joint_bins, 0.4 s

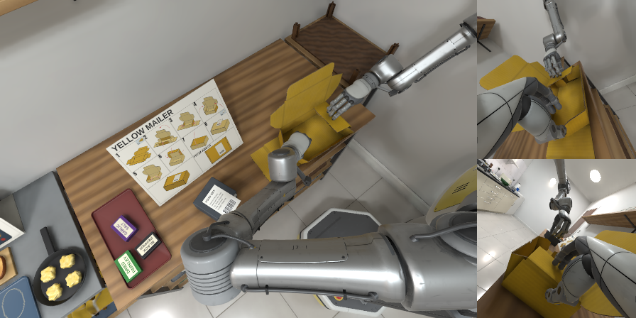R joints 61 60 -113 101 32 29 15, 515 -142 84, 11 47 -87, -1 88 47, 49, tips 13 18 134, 25 83 136, 6 84 135, -11 84 132. L joints 53 65 -99 120 -3 -13 56, 477 116 117, 16 -18 -97, -31 93 -22, 32, tips 15 -26 134, 25 -75 135, 7 -75 135, -11 -76 131. Torso joints 838. Base. Camera 258 496 916, 37 -22 -90, -59 -80 -5

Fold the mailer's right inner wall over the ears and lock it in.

128 128 128 128 128 128 128 115 128 128 128 128 128 128 128 128 128 128 128 128 104 115 144 113 121 124 131 46 129 122 128 128 134 128 128 134 128 128 133 128 128 128 128 128
